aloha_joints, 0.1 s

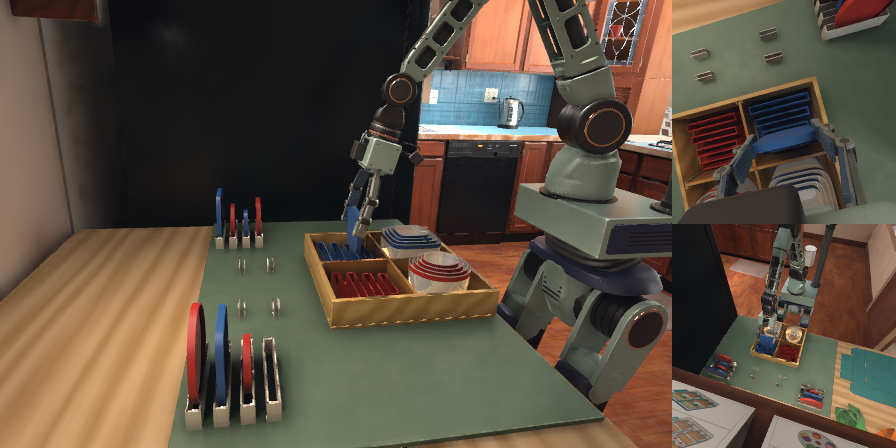R joints 17 23 7 122 1 20 -13, 497 -76 117, 27 0 -96, 2 -100 0, 90. Torso joints 423. Base. Camera 718 786 408, -20 -93 -32, -98 19 4
[0.298, 0.404, 0.120, 2.135, 0.015, 0.341, -0.222, 0.65, 0.423, 0.000, 0.000, 0.000]

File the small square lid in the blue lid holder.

[0.292, 0.409, 0.116, 2.141, 0.016, 0.320, -0.213, 0.58, 0.423, 0.000, 0.000, 0.000]
